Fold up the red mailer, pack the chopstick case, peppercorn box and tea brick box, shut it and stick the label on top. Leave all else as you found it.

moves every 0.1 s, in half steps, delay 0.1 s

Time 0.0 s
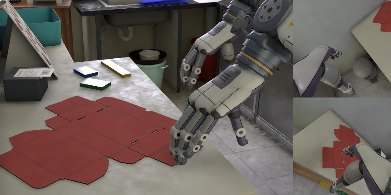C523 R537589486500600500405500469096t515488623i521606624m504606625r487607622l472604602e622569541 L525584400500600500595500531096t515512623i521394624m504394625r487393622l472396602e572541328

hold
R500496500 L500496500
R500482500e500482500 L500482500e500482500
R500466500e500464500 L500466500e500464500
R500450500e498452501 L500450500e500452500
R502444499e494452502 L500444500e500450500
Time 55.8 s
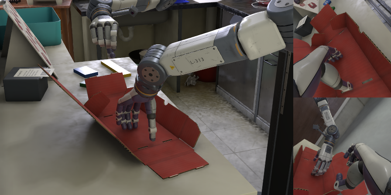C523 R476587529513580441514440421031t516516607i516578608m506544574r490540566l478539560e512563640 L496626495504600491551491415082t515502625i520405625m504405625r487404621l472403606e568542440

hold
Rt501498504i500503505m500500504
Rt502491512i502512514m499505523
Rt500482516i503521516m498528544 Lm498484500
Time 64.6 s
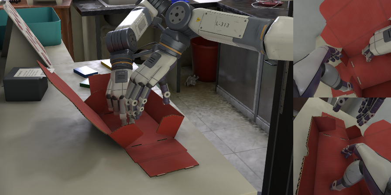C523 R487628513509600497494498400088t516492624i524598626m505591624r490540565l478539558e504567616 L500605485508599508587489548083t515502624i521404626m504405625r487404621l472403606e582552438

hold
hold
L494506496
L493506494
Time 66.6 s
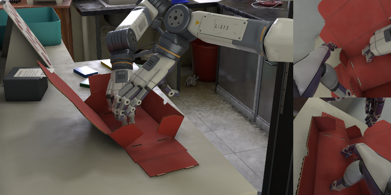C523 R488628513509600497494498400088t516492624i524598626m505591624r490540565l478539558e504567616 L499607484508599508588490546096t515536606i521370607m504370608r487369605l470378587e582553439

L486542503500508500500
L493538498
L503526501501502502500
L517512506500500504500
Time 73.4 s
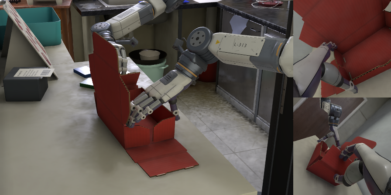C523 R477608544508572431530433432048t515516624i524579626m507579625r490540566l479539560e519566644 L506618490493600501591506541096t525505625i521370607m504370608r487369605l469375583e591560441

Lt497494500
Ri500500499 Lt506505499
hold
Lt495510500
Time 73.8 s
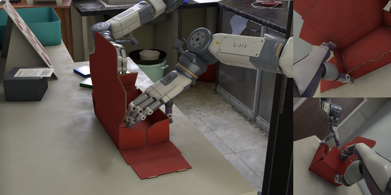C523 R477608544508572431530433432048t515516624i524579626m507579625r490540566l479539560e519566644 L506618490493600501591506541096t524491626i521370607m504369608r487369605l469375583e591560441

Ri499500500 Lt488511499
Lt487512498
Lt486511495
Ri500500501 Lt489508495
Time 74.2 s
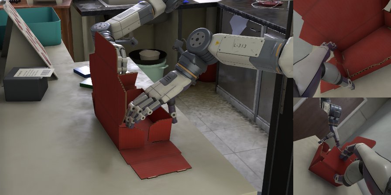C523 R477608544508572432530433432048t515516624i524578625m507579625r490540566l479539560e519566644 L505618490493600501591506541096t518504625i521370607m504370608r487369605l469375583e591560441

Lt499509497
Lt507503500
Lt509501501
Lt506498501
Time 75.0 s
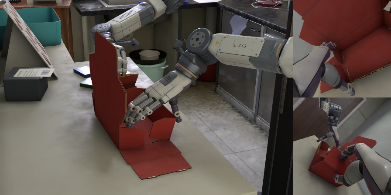C523 R477609543508572431529432432048t515516624i524578626m507579625r490540566l479539560e520567643 L505618490493600501591506541096t516513623i521370607m504370608r487369605l469375583e591560441

R516522458521504509500 Lt500499500
R516522462533500513500 Lt502499500
R513520467540500515500i500499499
R510518471544500516500
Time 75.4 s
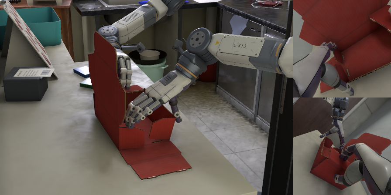C523 R481614535502580440530442424048t515516624i523579626m507579625r490540566l479539560e518567641 L505618490493600501591506541096t514512622i521370607m504370608r487369605l469375583e591560441

R508516476547500517500
R506516481547500519500
R503518486549500518500m499500500
R502522489549500518500i500499500
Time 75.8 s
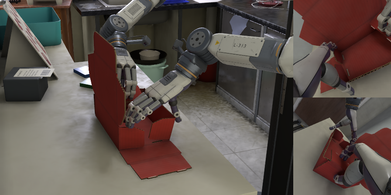C523 R483617531491594466536471411050t515515624i523580625m507579625r490540566l479539560e507559639 L505618490493600501591506541096t515512622i521370607m504370608r487369605l469375583e591560441

R500514489540500515500t500505500i500499501m500498500r500500499l500500499e463488458 Lt497498501
R500508494523500511500t500508499i500498500m500497499r500500497l501500497 Lt495497501
Rt500507499 Lt494497501
Rm500499500r500500497l501500497
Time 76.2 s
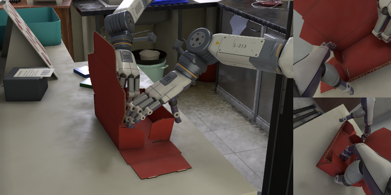C523 R483620530481598492537499407048t515515624i523580625m506578625r490540565l479539559e500556632 L505618490493600501591506541096t512510623i521370607m505370608r487369605l469375583e591560441

Rt500504500i500498501r500500497l500500497 Lt499499500
Rt500506500i500497501m500498500 Lt502499500m499510505
R496506501i500496500r500501499l500501499 L499514496t503499500
R497508503500500500500t500507499l500501501 L496512495m499509505
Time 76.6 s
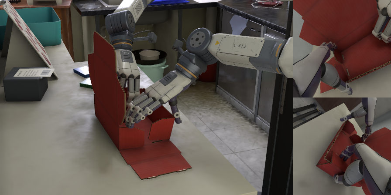C523 R483620530481598492537500407048t515516624i523580625m506578625r490540562l479539556e500556632 L505618490493600501591506541096t510510623i521370607m504370608r487369605l469375583e591560441

R496510506498500501500r500501501 L493512494t501498501m499509505
R496510506498500501500 L492512495m499508505
R494512507498500501500m500497499 L492512495t501496502m499506505
R494512507497502499500t500505500
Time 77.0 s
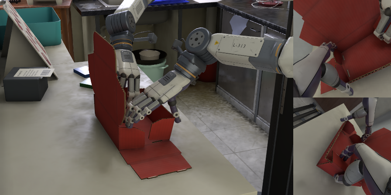C523 R483620530480597490537498407048t515517624i523580625m506579625r490541562l479540556e500556633 L505618490493600501591506541096t512512622i521370607m503372609r487369605l469375583e590560441

R493514509498502501500
R493514509498500501500
R493514511
R493516511498500501500
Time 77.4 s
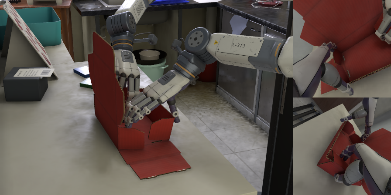C523 R483620531479597488537496407047t515518624i523581625m506580625r490541562l479540556e501556635 L504618489493600501591506541096t512511623i521370607m502372610r487369605l469375583e590560441

R493516511i500494500r500500501
R493516511500500500500
R492518512500500500500
R492518514500500500500
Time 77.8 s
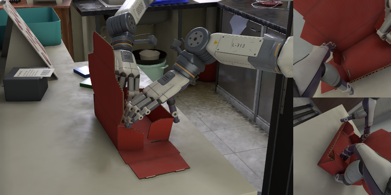C523 R483620531479597485537494407047t515519624i523582625m506580625r490541563l479540556e502556636 L504618489493600501591506541096t513511623i521370607m502371610r487369605l469375583e590560441

R492518514
R492518514
hold
R492518514
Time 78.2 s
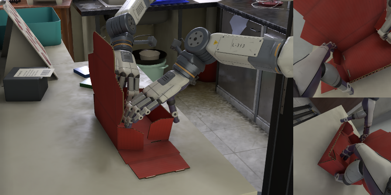C523 R483621532479596483537492407047t515520624i523583625m506581625r490541563l479540556e502556637 L504618489493600501591506541096t513511623i521370607m502371610r487369605l469375583e590560441

hold
R492518514
hold
hold
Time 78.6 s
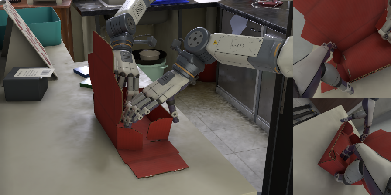C523 R482621532479596483537492407047t515520624i523583625m506581625r490541563l479540556e503556637 L504618489493600501591506541096t513510624i521370607m502371610r487369605l469375583e590560442

R493518511511500502500t501502499
R493518511518500504500
R495520508523500504500
R495522508523502504500
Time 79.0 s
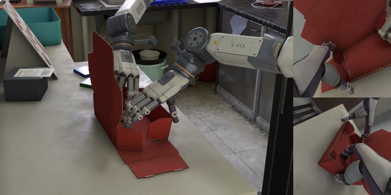C523 R482621532478597487537496407047t515520624i523584625m506581625r490541563l479540556e502556636 L504618489493600501591506541096t514510624i521370607m502371610r487369605l469375583e590560441

R495524508525502504500
R493524511527500503500t500503500i501493501
R493526511527500505500m500496500
R493528511527500505500i501493500
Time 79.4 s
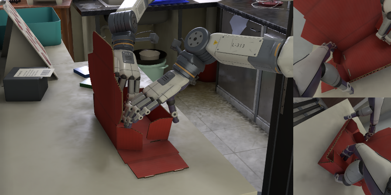C523 R482620532475597498537507407048t516519624i523584625m506580625r490541563l479540556e500556632 L504618489493600501591506541096t514510624i521370607m503371610r487369605l469375583e590560442

R492528514527500505500
R492528514527502503500
R491528516524502502500t499506499
Rt499507499i500491500m501497503
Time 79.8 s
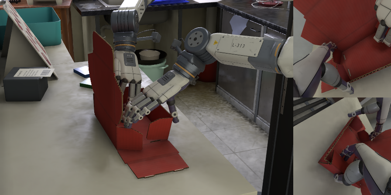C523 R483620531472595509536520409049t516517624i524584625m506578622r490541563l479540556e498557626 L504618489493600501591506541096t514510624i521370607m503370610r487369605l469375583e590560442

R489528521501500491500t499509499m501497503r500500499
R488528526484500480500t499511499i499491500m501496503
R486526526475502473500
R486524526471502473500
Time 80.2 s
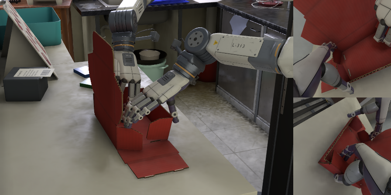C523 R482621531476597505537514408049t516518624i524584626m506578622r490541562l479540556e498556628 L504618489493600501591506541096t514510624i521370607m503371610r487369605l469375583e590560442

R489520521469502473500t500505499i500492499m501497502
R490518519469500475500
R492516514479500482500t501501500m500494500
R493514511t501501500m500493499
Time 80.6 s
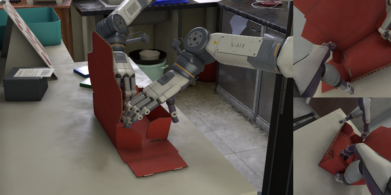C523 R482621533492599486537490408047t515521624i524584625m506581625r490541562l479540556e502557635 L504618489493600501591506541096t514510624i521370607m503370610r487369605l469375583e590560441

Rm500492499r500500501
Ri499494500m500493499
hold
R495512508500502500500
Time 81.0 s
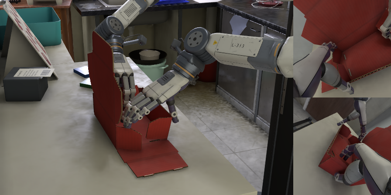C523 R482622533497598478536481409047t515520624i524583625m506581625r490541562l479540556e504558635 L504618489493600501591505541096t514510624i521370607m503370610r487369605l469375583e590560441

R495510508497502503500
R497508510495502504500
R497506510493502505500
R497504510492502507500
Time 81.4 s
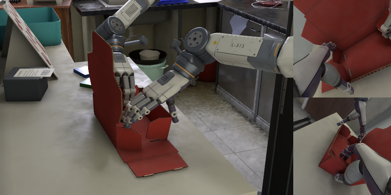C523 R482622533495597476536480409047t515520624i524583625m506581625r490541562l479540556e504559637 L504618489493600501591505541096t514510624i521370607m503371610r487369605l469375583e590560441

R496502508492504507500t501503500
R496500506494504507500t501504499m500493498
Rt501505499i500494500m500492498r500500499
R495502504498500501500t500502500i500496500m500495499
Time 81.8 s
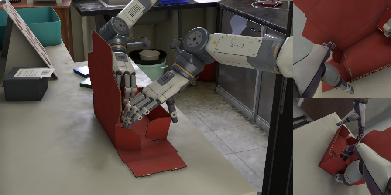C523 R482621534490595472536477409045t515520624i523581625m506579625r490541563l479540556e507559640 L504618489494600501591505541096t514510624i521370607m503370610r487369605l469375583e590560441

hold
Ri500497500
Rr500500501
R496506501504500500500
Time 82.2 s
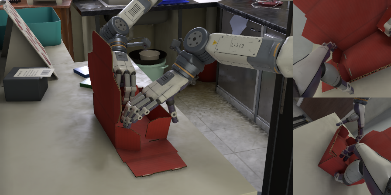C523 R482621534490595471536476410044t516520624i524581625m506578625r490541562l479540556e507559640 L504618489494600501591505541096t514510624i521370607m503370610r487369605l469375583e590560441

R497508499515500505500
R499508498522500509500
R497510499527500509500t500502499i500496499m500498500
R497514499529500510500
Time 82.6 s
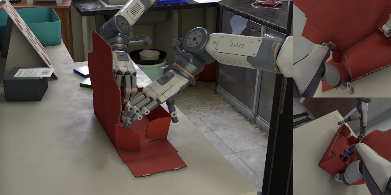C523 R482621534487597478537484408044t516520624i524580625m506578624r491541563l479540556e505557638 L504618489494600501591505541096t513510624i521370607m503370610r487369605l469375583e590560441

R497518499531500510500i500497500
R497520499531500510500
R498524501531500510500
R497526503534500511500
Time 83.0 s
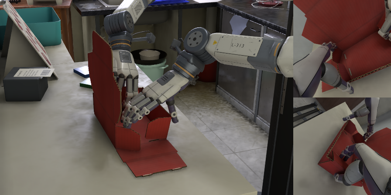C523 R482621533480598492537500407045t516519624i524579625m506578624r491541563l479540556e501556633 L504618489494600501591505541096t514509624i521370607m503370610r487369605l469375583e590560441

R497524503534500511500i500493500m501500501
R496524506531502508500t499506500
R495524508523502504500m501500503
R494524513510500498500
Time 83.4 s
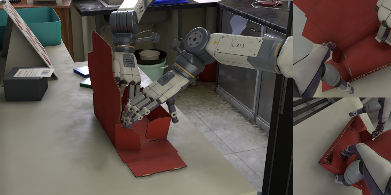C523 R482621532472595511536521409048t516516624i524581626m506576621r491541563l479540556e498557626 L504618489494600501591505540096t514509624i521370607m503370610r487369605l469375583e590560441

R491522516491500488500
R490520519477502479500
R491518521471502473500
R490516519468500471500
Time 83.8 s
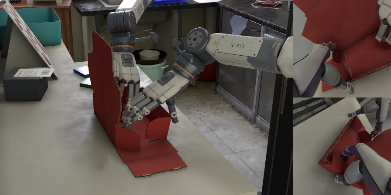C523 R482622532478597504537513408048t515516625i524582626m506576622r491541563l479540556e499557629 L504618489493600501591505540096t514509624i521370607m503370610r487369605l469375583e590560441

R489514517466500472500t501504499m500497501
R490512514470502477500
R493510509482502487500
hold
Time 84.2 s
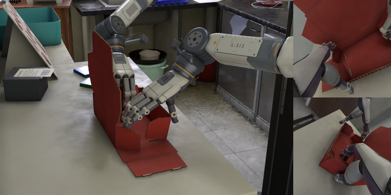C523 R482622533495598482537484408046t515520624i524582626m506579624r490541563l479540556e503558635 L504618489493600501591506541096t513509624i521370607m503370610r487369605l469375583e590560441

R494510507499500498500t502503500m500495499
hold
hold
R495508508497502499500
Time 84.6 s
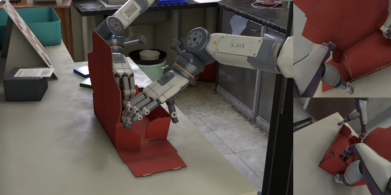C523 R482622533497598479537482409045t515519624i524580626m506578624r490542563l479540556e504559635 L504618489493600501591505540096t513509624i521370607m503370610r487369605l469375583e590560441

R495506508494502500500e507496512
R495504508491502503500
R496502508491504503500t501504500m500495499
R496502508491504503500t501506500i499495500m500494499r500499499
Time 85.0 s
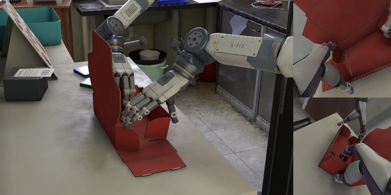C523 R482622533495597476537479409046t516518624i524580626m506578624r490542563l479540556e504558637 L504618489494600501591505541096t513509624i521370607m503370610r487369605l469375583e590559442

R496500506491504503500t501507499m500493498
R498500505491502503500i500495499m500494499
R497498503491502503500t501504499m500495499
Rt500503500
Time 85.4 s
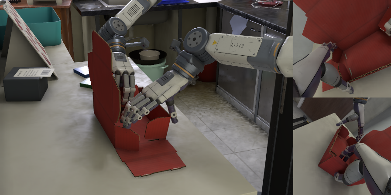C523 R481622534492595470536475410041t516521624i523578626m506575624r490541562l479540556e507559639 L504618489493600501591505541096t513509624i521370607m503370610r487369605l469375583e590559442

Ri500498500
Rt500505499i500497500
Rt500505499m500496499r500500501
Rt500505499
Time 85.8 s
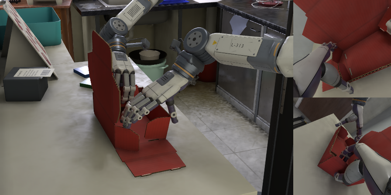C523 R481621534491594468535473410040t516521624i524577625m506574624r490541562l479540556e508559640 L504618489494600501591505541096t513509624i521370607m503370610r487369605l469375583e590559442

hold
R497504499499500498500
R497510499491498488500
R496516500484496480500r499500499
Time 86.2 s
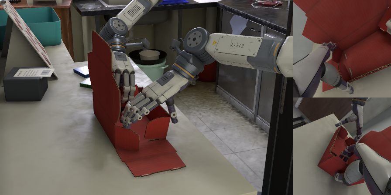C523 R481621534491594468535473410039t516521624i524576625m506574624r491541563l479540556e508559640 L504618489494600501591505541096t513509624i521370607m503370610r487369605l469375583e590559442

R496520500487496483500m500496500
R497526499
R500532500t500506500
R500536500t500507499i499497500m500499500r500499501l500500499
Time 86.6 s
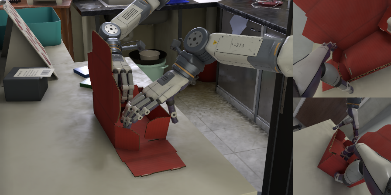C523 R481622534500592460534463414039t516520624i524575625m506573624r490542560l479540556e510562638 L504618489494600501591505540096t513508624i521370607m503370610r487369605l469375583e590559442

hold
Rr501499501
R500534500
hold
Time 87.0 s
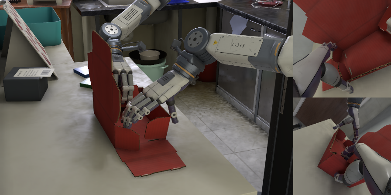C523 R481622534499592460535463414040t516519624i523575625m506573624r490543559l478540555e510562638 L504618489494600501591505540096t513508624i521370607m503369609r487369605l469375583e590559442

Rl501500499
R501534502
hold
hold
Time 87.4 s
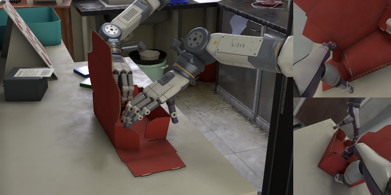C523 R481622534498592461535464414040t516519624i523575625m506573624r490544558l479540554e510562638 L504618489494600501591505540096t513508624i521370607m504369609r487369605l469375583e590559442

hold
R501528502506502498500l500500501
R502522499512502504500r500497503
R502516499517502506500r500497503l500500502
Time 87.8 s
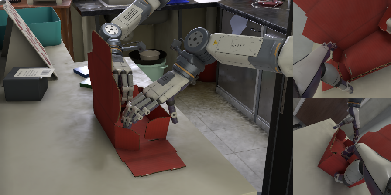C523 R481622534498592462535465413040t516519624i523575625m506573624r490544558l479540554e509562638 L504618489494600501591505540096t513508624i521370607m503369609r487369605l469375583e590559442

R504508499518502508500r500498504
R503504497517502511500
R503500497517502511500
R501500497e485484499
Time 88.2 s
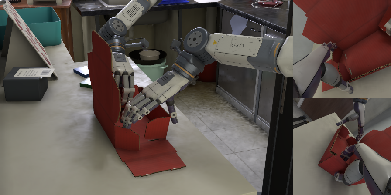C523 R481622534491595471536476410039t516521624i523576625m506574624r490541561l478540556e506558639 L504618489493600501591506541096t513508624i521370607m503370610r487369605l469375583e590559442

hold
hold
R500504500
hold
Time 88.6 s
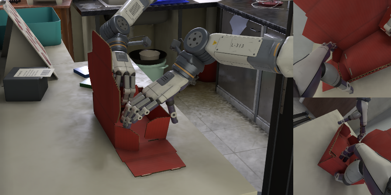C523 R481621534487596476536482408039t516521624i523576625m506574625r490541562l478540556e504556639 L504618489493600501591506541096t513508624i521370607m503370610r487369605l469375583e590559442

hold
R500504500497500499500
R498502501495500498500
R498502501495500498500
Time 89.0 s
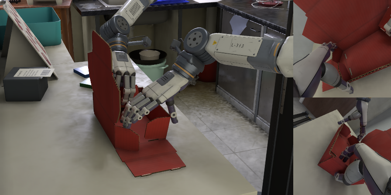C523 R481621534488596475536481409039t516521624i523576625m506574625r490541562l478540556e504556639 L504618489493600501591506541096t513508624i521370607m503370610r487369605l469375583e590559442

R498502501495500498500
R498500501493500498500
R498500501492500496500
R498500501492500496500
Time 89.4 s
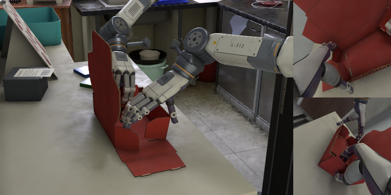C523 R481621534489595471535477409038t515521624i523576625m506574625r490541562l478540556e506557640 L504618489493600501591506541096t513509624i521370607m503370610r487369605l469375583e590559442

hold
Rt502505500i500495500m500497500
hold
hold
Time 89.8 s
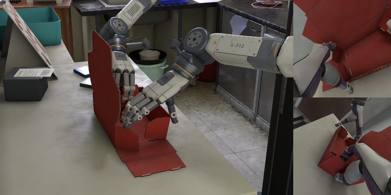C523 R481621534491594468535473410038t515522624i523575625m506573625r490541562l478540556e507558641 L504618489493600501591506541096t513508624i521370607m503370610r487369605l469375583e590559442

Rt501507499i500495499m500497499
Rt501506499i500496499
R499500496t500502500i500499500m500499500
R499496496500502500500t500499500i500502500m500502500
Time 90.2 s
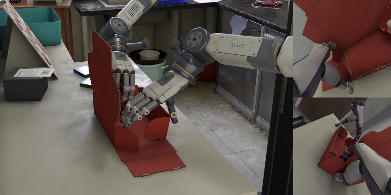C523 R481621534491594468535473410036t516522624i524574626m506572625r490541562l478540556e507558641 L504618489493600501591506541096t513508624i521370607m503370610r487369605l469375583e590559442

R500494496500504500500t500497500i500504500m500504500
R500496496500504500500t500497500i500505500m500505500 L502514499504498492500
R499498496 L499514503502494495500
Rt500499500 L498516505502488495500
